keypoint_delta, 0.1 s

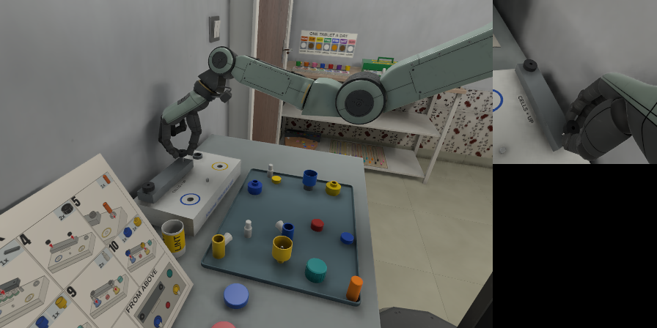R -165 372 736, 0 100 0, -98 0 -20, 19, tips 20 36 149, 31 74 150, 9 74 150, -14 52 67. Base. Camera 1291, 2 49 87, 100 -4 0

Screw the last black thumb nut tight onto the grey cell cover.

R501504499484500497514500503t501512497i499496499m500494497r500500500 B500500500
